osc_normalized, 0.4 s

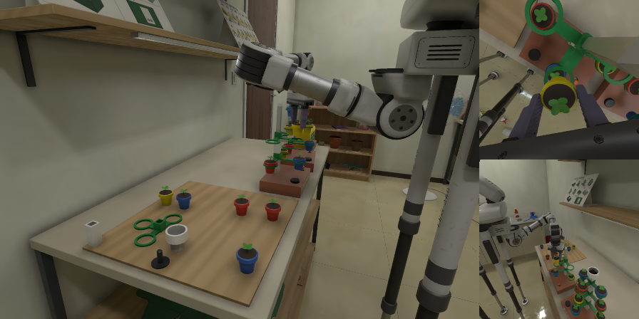R 518 -279 256, -1 0 -100, 73 -69 0, 49. Base. Camera 329 758 434, 37 -88 -30, -92 -39 1

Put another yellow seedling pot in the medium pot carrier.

[0.007, 0.003, -0.051, 0.000, 0.000, 0.000, 0.15, 0.000, 0.000, 0.000]
